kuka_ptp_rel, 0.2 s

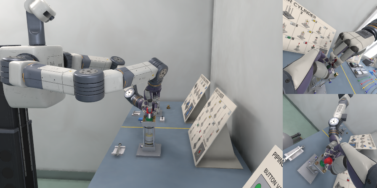R joints 84 22 -81 76 112 -73 -54, 560 2 210, 0 -1 -100, -23 97 -1, 19, tips 15 29 124, 24 62 125, 6 64 126, -10 40 60, -21 39 54. L joints 82 45 -113 106 126 17 33, 561 12 179, 0 -95 -31, -100 0 0, 2, tips 17 -35 124, 16 -59 125, 7 -45 62, -10 -43 56, -22 -42 51. Torso joints 710. Base. Camera 644 -1139 517, -10 97 -20, 99 10 -1

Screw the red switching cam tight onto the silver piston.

R: PTP_REL {A1 2.57, A2 4.40, A3 -4.66, A4 9.58, A5 -9.68, A6 11.26, A7 25.46}
R: GRIP(3.8)
R: SET_thumb({thumb_x 0.9, thumb_y 1.0, thumb_z -1.1})
R: SET_little({little_x -0.2, little_y 0.5, little_z -1.0})
L: PTP_REL {A1 -0.21, A2 0.04, A3 0.16, A4 -0.08, A5 -0.24, A6 -0.08, A7 0.12}
L: GRIP(0.0)
